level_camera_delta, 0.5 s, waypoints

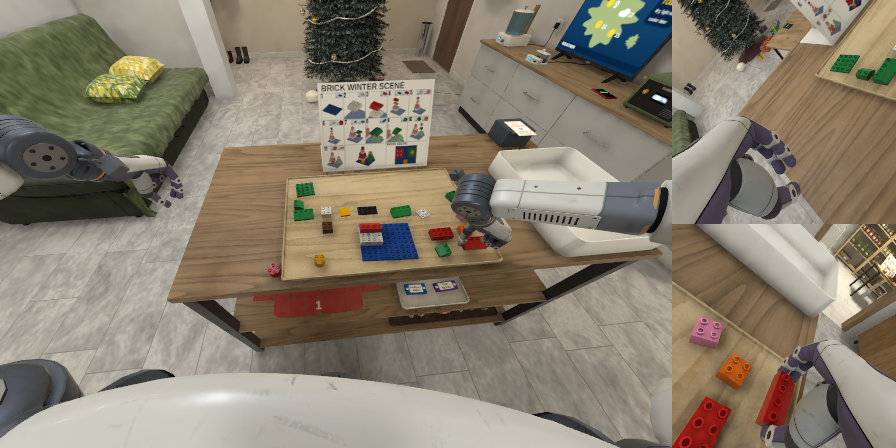R 383 513 350, 1 100 0, 100 -1 8, 57, tips 15 12 125, 24 83 125, 6 84 125, -9 40 59, -21 41 54. L -391 374 380, 0 100 0, -26 0 -97, 16, tips 15 -31 124, 24 -62 126, 6 -62 125, -10 -40 66, -22 -39 60. Base. Head 5 51. Camera 1365, 0 78 63, 100 0 0

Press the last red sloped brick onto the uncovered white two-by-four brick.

R485493501500501500485t504545486i498475496m500477494r500501497l500500497 L500500500500500500499t500500500i500500500m500499501r500500500l500499500 B500500500
